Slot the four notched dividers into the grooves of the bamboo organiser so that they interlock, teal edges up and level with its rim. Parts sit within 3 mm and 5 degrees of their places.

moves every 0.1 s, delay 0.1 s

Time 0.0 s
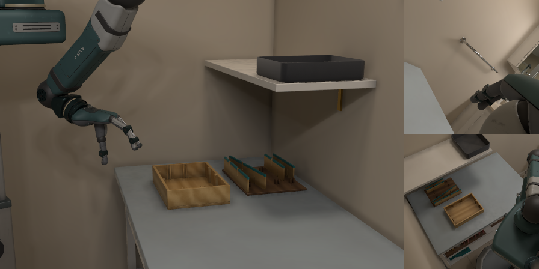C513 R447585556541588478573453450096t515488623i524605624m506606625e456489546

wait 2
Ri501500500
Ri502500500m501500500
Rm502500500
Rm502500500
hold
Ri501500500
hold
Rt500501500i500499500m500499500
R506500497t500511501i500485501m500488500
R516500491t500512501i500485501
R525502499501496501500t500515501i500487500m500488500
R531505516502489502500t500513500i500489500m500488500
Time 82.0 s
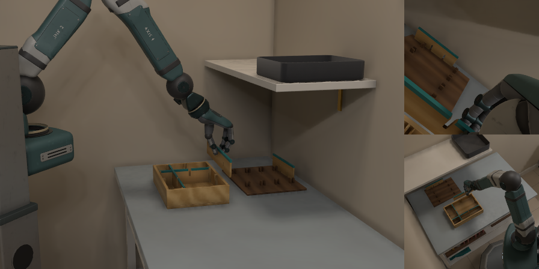C513 R508602622502600509599496516001t515538624i524553625m507554625e427480593

R481505434499513499500i499496499
R481509434499514499500
R481515435499515499500
R482521436499515499500
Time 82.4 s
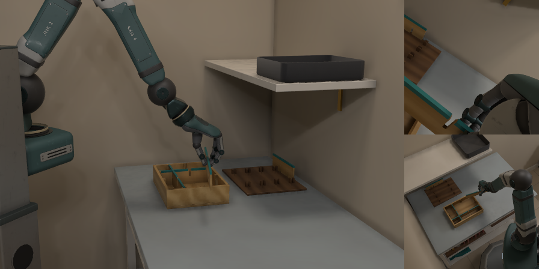C513 R499605596505600509600495497001t515538624i524554626m507554625e425478584

R483529439499515499500
R484535444499514500500
R487539456499511500500
R491539468499508500500
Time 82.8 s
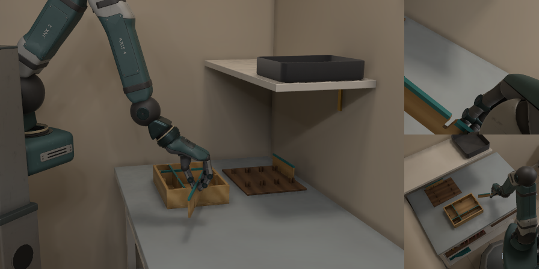C513 R493617573508599507597494478001t515538624i524554626m507554625e434484575

R495533481
R498524490499502500500
R499514495
R499507498500501499500
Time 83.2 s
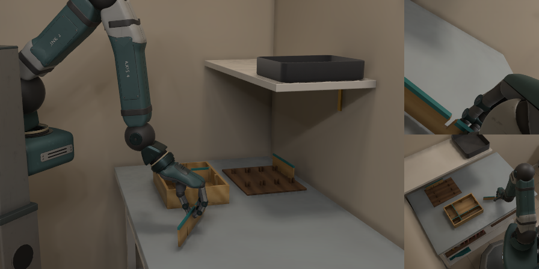C513 R491629567508599506596494472001t515538624i524554626m507554625e443492571

R499502499502503499500
R500500499503505499500
R500500499503504499500
R500500500502503499500
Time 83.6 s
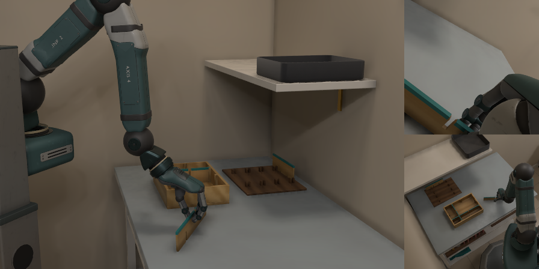C513 R491630566510599509595493468001t515538624i524554626m507554625e443493570

hold
hold
hold
R501500500500500502500
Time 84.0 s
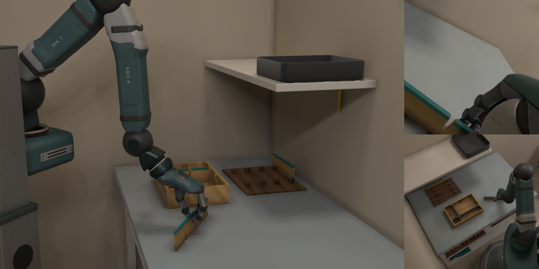C513 R491630566511599510594493466001t515538624i524554626m507554625e444493570

R501500500501500503500
R501500500
Rt501506498i499496499m499497499
Rt500502500i500499500m500499500
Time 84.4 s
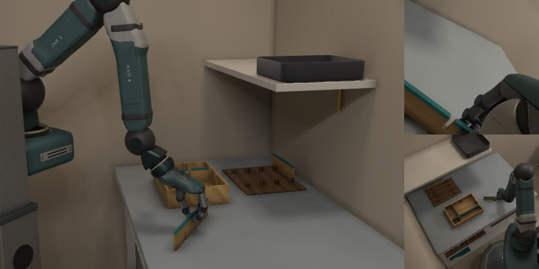C513 R491630566508599511594496466001t515538624i524554626m506554625e443493570

Rt500499500i500501500m500501500
Rt500497500i500504500m500503500
Rt500495500i501508501m500505500
Rt500493500i500509500m500508500
Rt500496500i500505499m500506500
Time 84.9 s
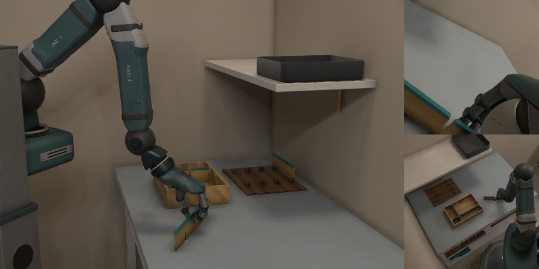C513 R491630566508599511594496466010t515534625i524559627m507558626e443493570

Rm500503500
hold
hold
R500499500
R500494500
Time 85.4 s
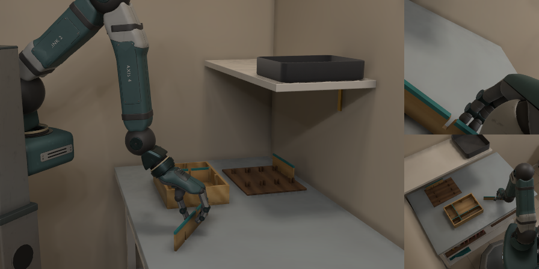C513 R491630567508599511594496466016t515531625i524563625m507562626e443493570

R500486500
R500474500
R500466500
R500468500500500501500
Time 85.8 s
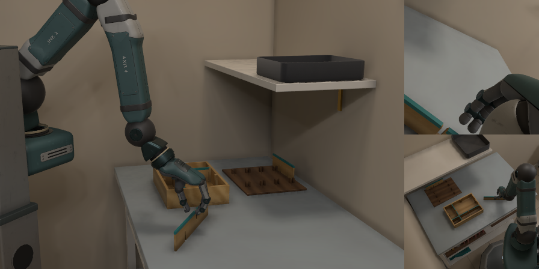C513 R491620566508599511594496466016t515531625i524563625m507562626e435485572

R500476500
R500487500
R500495500
hold
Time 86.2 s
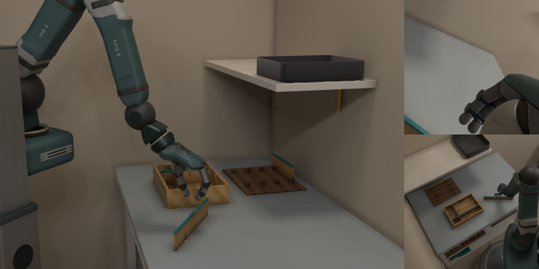C513 R491614566508599511594497466016t515531625i524563625m507562626e429481573

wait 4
R501500500
hold
hold
hold
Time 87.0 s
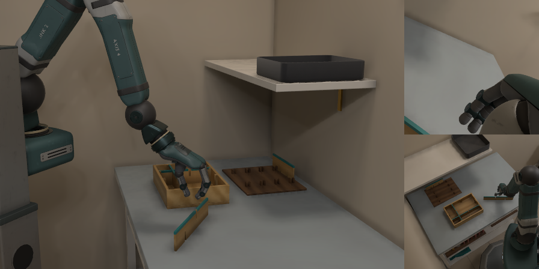C513 R491614566507599511594497466016t515531625i524563625m507562626e429481573

R501500501497496502500
R501500502494491506500
R502500502491485510500
R503501502489480512500
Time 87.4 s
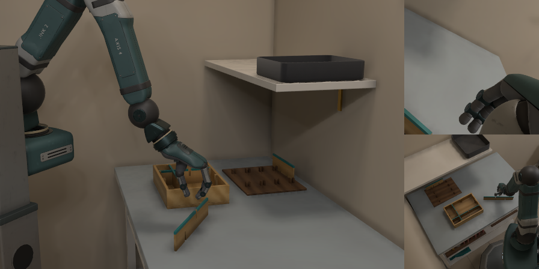C513 R491614567499600504597502478016t515531625i524563625m507562626e428480574

R503501503488477513500
R502501503488475514500
R502501504489473515500
R502501504490472515500
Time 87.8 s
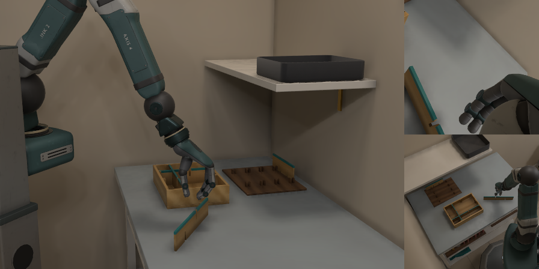C513 R491614567484598486598517507016t515531625i524563625m507562626e429481575

R501501504491472514500
R500502503492471513500
R500502503493471513500
R501502503494470513500
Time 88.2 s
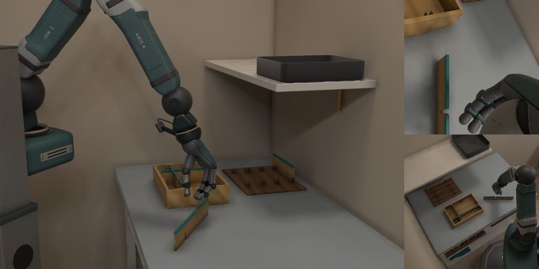C513 R491615567475590465583539541016t515531625i524563625m507562626e432483576

R500502503495470513500
R499501502496470513500
R499501502497470513500
R499501501499470513500
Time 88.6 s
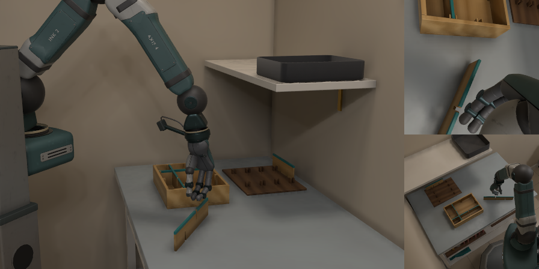C513 R491615568478582447545557569016t515531625i524563625m507562626e438487578

R499502501500470513500
R499501501501470513500
R498501501502470513500
R498500500504470513500
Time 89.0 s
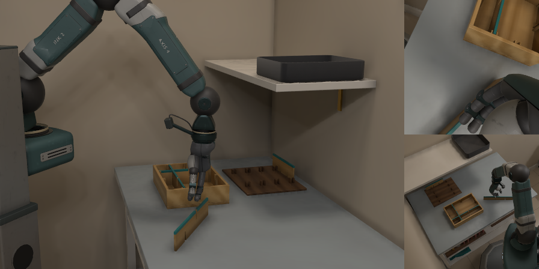C513 R491616568488579440501560580016t515531625i524563625m507562626e442491579

R499500499505470513500
R499500499506471513500
R499500499508471513500
R498500499509471513500
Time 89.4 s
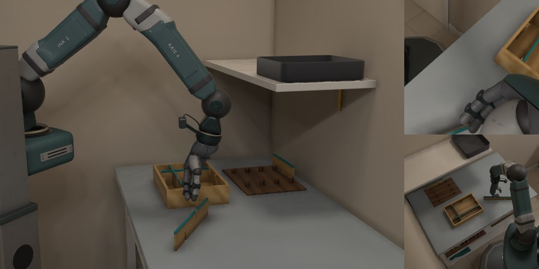C513 R491616567498583445457549576016t515531625i524563625m507562626e446495579

R499500499511472513500
R499500498512473513500
R500501498514473513500
R501502498515474513500
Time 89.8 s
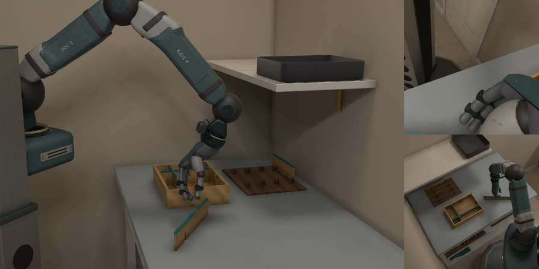C513 R491616567501590457426530561016t515531625i524563625m507562626e449499578

R501504499515477512500
R501505499514481510500
R500508499511486508500
R500510499508491505500
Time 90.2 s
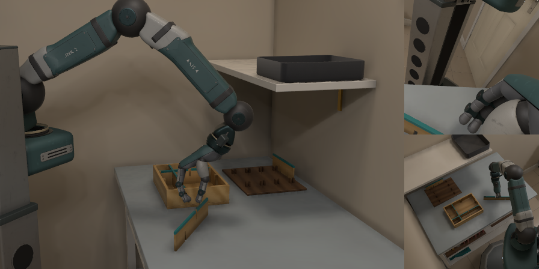C513 R491618567496597477408506538016t515531625i524563625m507562626e454506577

R500509500504495503500
R500506500
hold
R500501500
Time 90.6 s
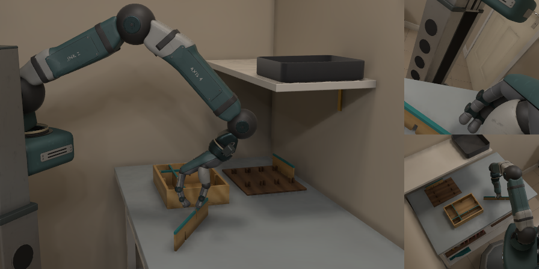C513 R491621567494598482405500532016t515531625i524563625m507562626e457510576

hold
hold
R499507500501499500500
R499515500
R499519500
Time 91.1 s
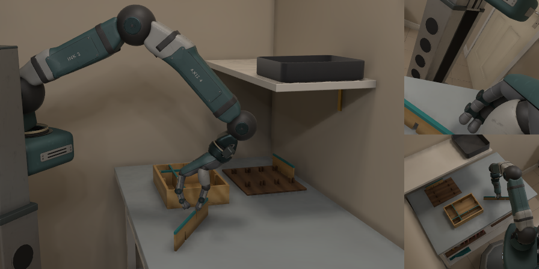C513 R491624567494598482405500532016t515531625i524563625m507562626e458512576

R500517501
R500512501
R500507500
R500504499
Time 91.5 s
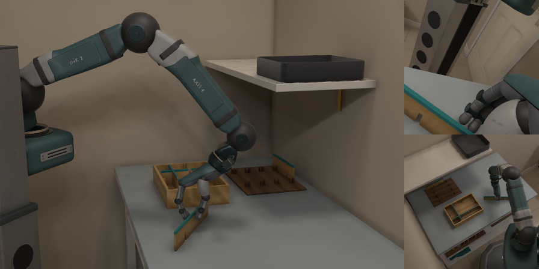C513 R491630567494598482405500532016t515531625i524563625m507562626e460516576

hold
R500500500
Rt500507500i500495500m500494500
hold
Ri500495500m500494500
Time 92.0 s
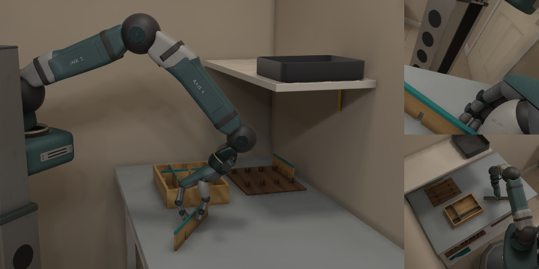C513 R491630567494598482405500532011t515534625i524560625m507560626e460516576

Rt500506500i500495500m500494500
Rt500505500i500495500m500494500
Rt500501500i500495500m500499500
Rt501506498i499498499m500497498
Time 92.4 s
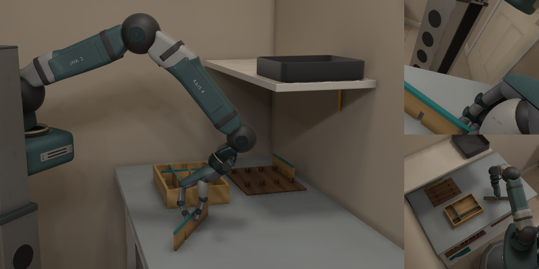C513 R491630567494598482405500532002t515538626i524555626m507554627e460516576

Rt501512496i499497498m499495497
Rt502518493i498495497m499492496
Rt502519493i498493497m499491496
Ri498492497
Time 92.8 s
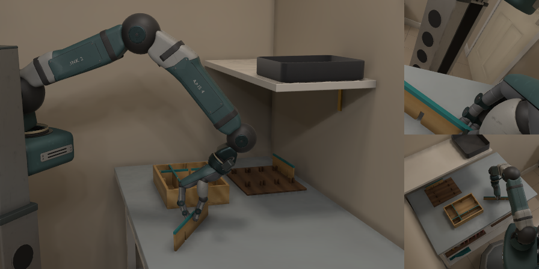C513 R491630567494598482405500532000t515540625i524555625m507555626e460516576

hold
Rm499491495
hold
hold
R500495501
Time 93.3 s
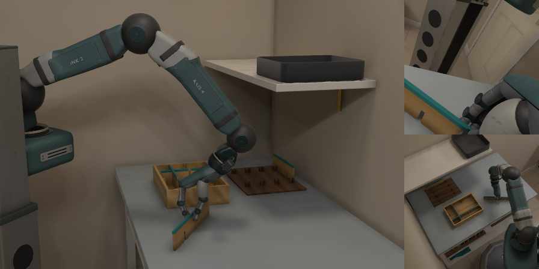C513 R491630567494598482405500532000t515540625i524555625m507554626e460516576

R500488501
R500479501499501499500
R499469502
R497458505497503498500
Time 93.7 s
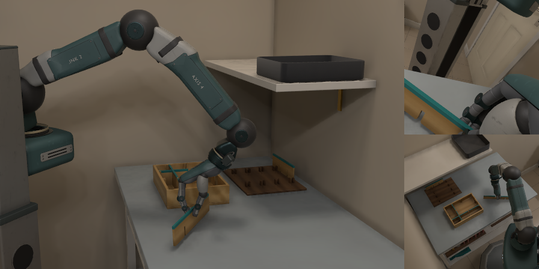C513 R491624567495598481405501532000t515540625i524555625m507554626e457510576

R495450509494505496500
R491445516489511493500
R487446523485515490500
R484455529483520487500
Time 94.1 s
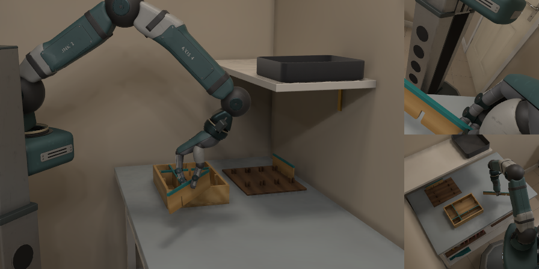C513 R488603572500596470410513541000t515540625i524555625m507554626e444492581

R483466531483523485500
R485475531485525483500
R488481529488526483500
R491486528491527483500
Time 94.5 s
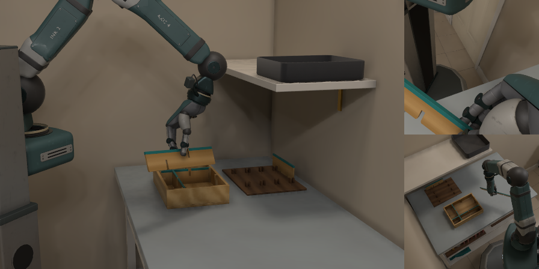C513 R483590583507587451429539559000t515540625i524555625m507554626e431482587

R494490527493529483500
R496493526496529483500
R498494526498530484500
R500496525501530485500
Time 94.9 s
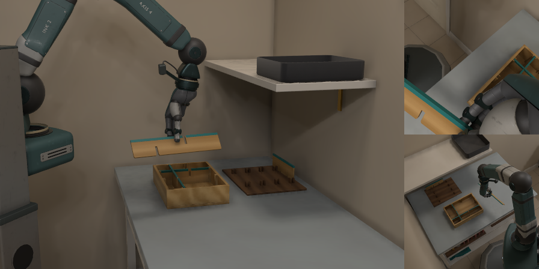C513 R479585596504579439475560576000t515540625i524555625m507554626e417475590

R502499525503530485500
R504502526505530486500
R504505527507531486500t501517494m499491496
R505509529509530487500
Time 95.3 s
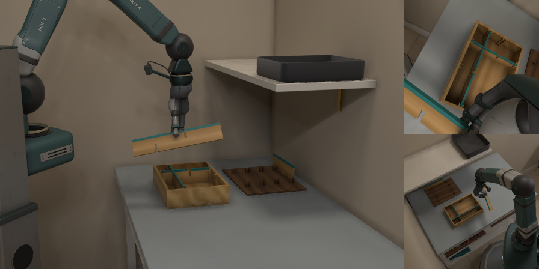C513 R480585607494582443521557580000t515540625i524555625m507554626e412473591

R506512530511530488500
R508514531513529489500
R509517531515529490500
R508520532516528491500
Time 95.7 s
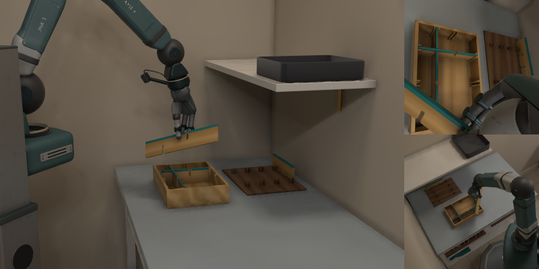C513 R483590620488591461562537569000t515540625i524555625m507555626e413473594

R509522532518528492500
R510524533520527492500
R510526532521525493500
R508525529520522495500
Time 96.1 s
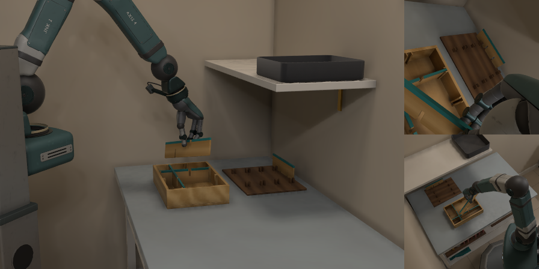C513 R487600634489599491588514546000t515540625i524555625m507555626e419477599

R507522524517518496500
R505517518513513498500
R504512512510509498500
R502506507
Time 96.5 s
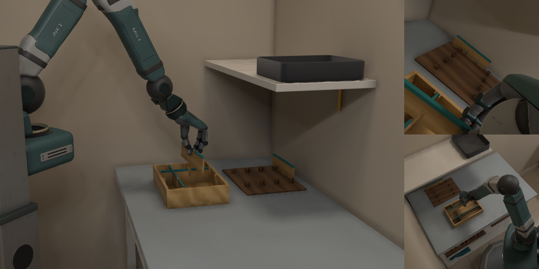C513 R490608644494599515597502526000t515540625i524555625m507555626e425482604

hold
hold
R500500500500500500500
R500501500
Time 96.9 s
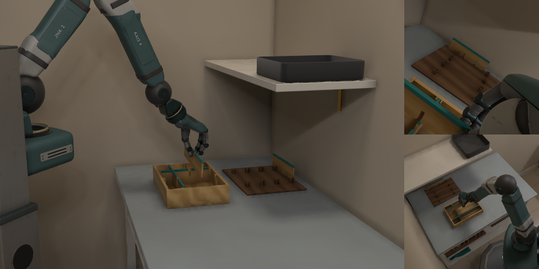C513 R491609645496598518597500524000t515540625i524555625m507555626e426482604

R500504500501500498500
R499508500501499497500
R499512499501499497500
R499513499501500497500
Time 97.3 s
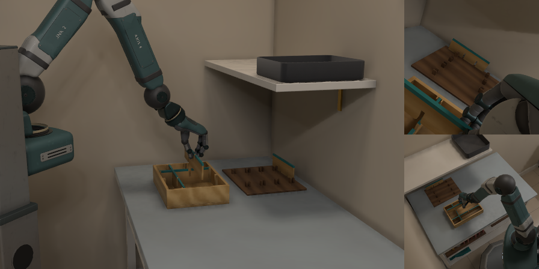C513 R491612645499598519597497524000t515540625i524555625m507555626e428484605

R500513499
R500511500
R500507500
R500504499
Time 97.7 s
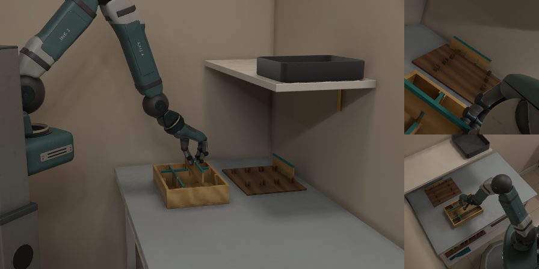C513 R491616645500598520597495524000t515540625i524555625m507555626e431487607

R500504499
R500505500
R500505500
R500505500
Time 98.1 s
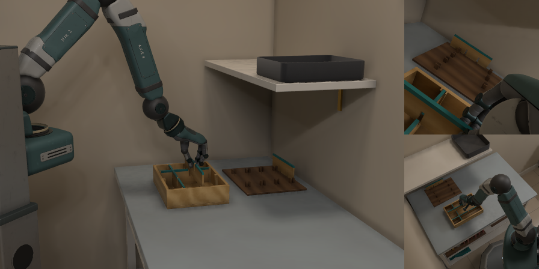C513 R491618645500598520597495524000t515540625i524555625m507555626e433488608

hold
hold
hold
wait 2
R499502500499499500500
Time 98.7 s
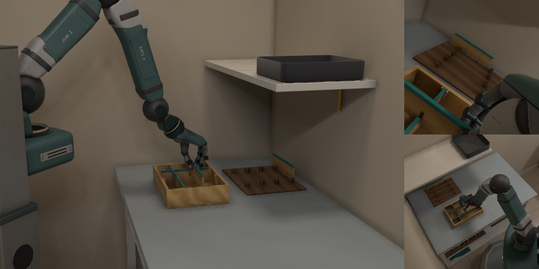C513 R491619645500598520597495524000t515540625i524555625m507555626e433488608

R499505500498497499500t500517494i499493498
R500510501
R500513501
R500515500
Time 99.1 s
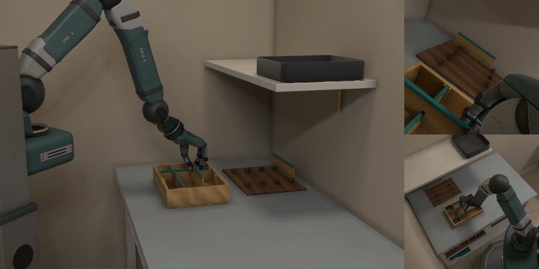C513 R490622645501598518596494527000t515540625i525555626m507555626e435491609

R500514499
R500512500
R500508500
R500505500
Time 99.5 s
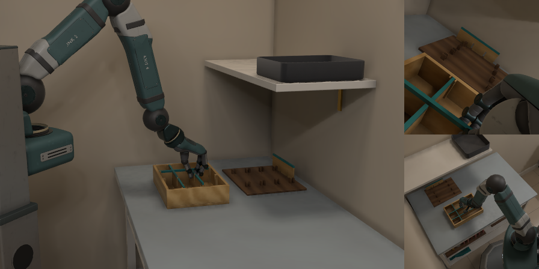C513 R490627645500598518596495527000t515540625i525555626m507555626e439495611

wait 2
Rt500513496i498495498m499493497
Rt500504499i499498499m500497499
Rt500499500i500501500m500501500
Rt500497500i501503500m500503500
